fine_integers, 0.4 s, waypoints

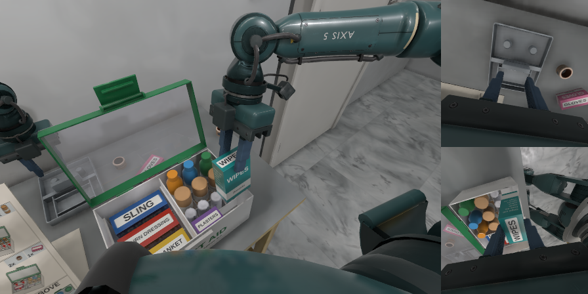R 337 -151 237, -20 20 -96, -96 -24 15, 36. L 581 245 115, 0 2 -100, 23 -97 -2, 41. Base. Head -22 47. Camera 103 -30 553, 63 -26 -73, -38 -92 0
33735,-15103,23686,-24118,19127,4379,3635,58084,24511,11545,-30996,-3645,-12,4132,0,0,0,-3922,8215

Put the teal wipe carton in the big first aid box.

33724,-15113,23735,-24115,19124,4378,3191,58087,24511,9733,-31008,-3633,-104,4132,-6,12,1,-3901,8212
